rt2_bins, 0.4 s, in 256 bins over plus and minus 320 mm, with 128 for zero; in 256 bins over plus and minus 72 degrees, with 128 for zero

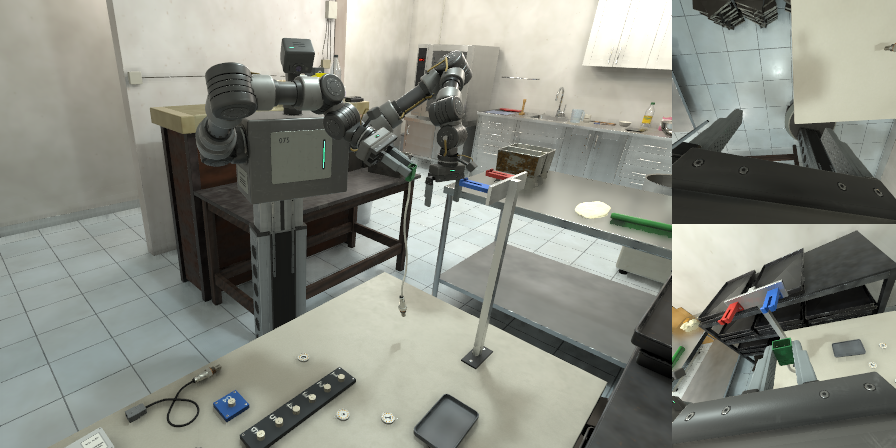R 567 92 511, 74 51 -45, 48 -86 -19, 24. L 396 384 331, 0 0 -100, 0 -100 0, 110. Base. Camera 1321 -510 766, -81 44 -40, 46 89 4

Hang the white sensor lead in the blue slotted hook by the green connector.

0 136 149 129 122 110 130 255 128 128 128 128 128 128 0 128 128 128
